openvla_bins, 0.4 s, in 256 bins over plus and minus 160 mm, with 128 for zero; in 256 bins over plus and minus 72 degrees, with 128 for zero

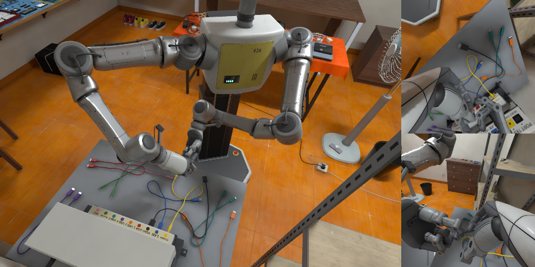R -61 128 891, 13 28 95, 88 41 -24, 9, tips 17 33 122, 18 68 123, 7 47 80, -11 43 71. L -56 117 894, -39 69 -61, 4 -65 -76, 0, tips 18 -43 122, 20 -56 123, 7 -48 73, -11 -45 65. Base. Camera 923, 4 -65 -76

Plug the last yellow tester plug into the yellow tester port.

123 126 128 127 125 125 0 128 133 128 129 124 128 128 128 128 128 128 128 128 128 128 128 128 128 0 128 128 128 128 128 128 128 128 128 128 128 128 128 128 128
